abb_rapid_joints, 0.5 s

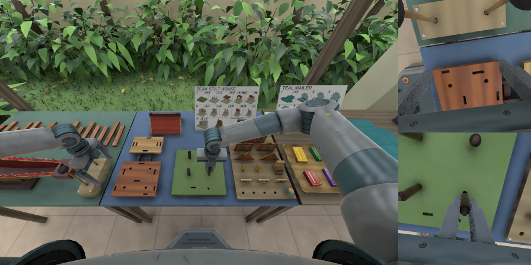R joints 75 22 -110 112 -113 72 -84, 465 -53 855, 0 0 -100, 0 -100 0, 16. L joints 89 75 -121 116 74 -62 135, 445 461 900, 0 0 -100, 100 0 0, 128. Torso joints 829. Base. Head 0 50. Camera 133 2 1550, 64 0 -77, 0 -100 0
T_ROB_R: MoveAbsJ [75.2,22.3,-109.9,111.7,-113.4,72.1,-84.2], vmax, fine, tool0;
T_ROB_R: g_MoveTo 16.4;
T_ROB_L: MoveAbsJ [89.4,74.6,-121.0,115.9,74.4,-61.8,135.4], vmax, fine, tool0;
T_ROB_L: g_MoveTo 128.0;
Set_torso [829.4];
Set_base [0.0,0.0,0.0];
Set_head [0.0,50.0];

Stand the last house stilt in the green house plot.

T_ROB_R: MoveAbsJ [74.3,21.7,-110.6,110.6,-114.8,71.9,-84.0], vmax, fine, tool0;
T_ROB_R: g_MoveTo 0.0;
T_ROB_L: MoveAbsJ [89.4,74.6,-121.0,115.8,74.4,-61.8,135.3], vmax, fine, tool0;
